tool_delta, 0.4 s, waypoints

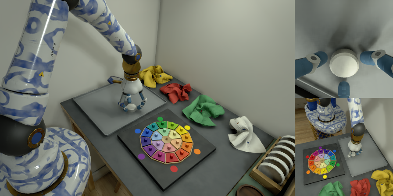R -37 582 671, 0 100 0, 67 -1 74, 52, tips 0 -34 146, 30 17 146, -30 17 146. Base. Camera 611, 4 62 78, 100 -6 0

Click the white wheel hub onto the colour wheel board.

R500500508500500500488t500507500i494497500m506497500 B500500500
